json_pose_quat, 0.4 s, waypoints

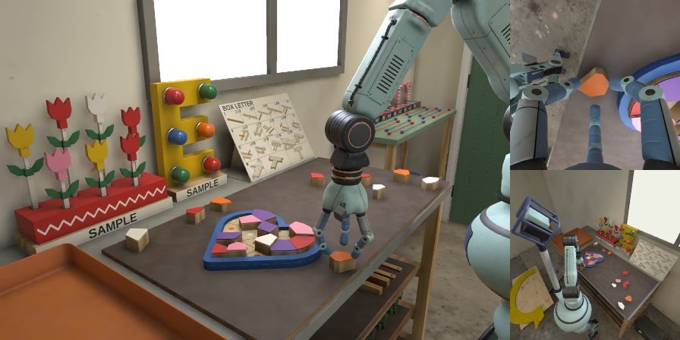R 274 337 62, 0 0 -100, 99 -15 1, 47, tips 0 -32 147, 27 16 147, -28 16 147. Base. Camera -68 1036 481, 61 -73 -31, -77 -64 -2
{"arm": {"position": [0.274, 0.337, 0.062], "rotation": [0.003, 0.758, 0.652, 0.001], "gripper": 0.047, "thumb": [0.000, -0.032, 0.147], "index": [0.027, 0.016, 0.147], "middle": [-0.028, 0.016, 0.147]}, "base": [0.000, 0.000, 0.000]}

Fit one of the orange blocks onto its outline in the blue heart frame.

{"arm": {"position": [0.277, 0.341, 0.044], "rotation": [0.002, 0.758, 0.653, 0.001], "gripper": 0.048, "index": [0.027, 0.015, 0.146], "middle": [-0.027, 0.015, 0.147]}}
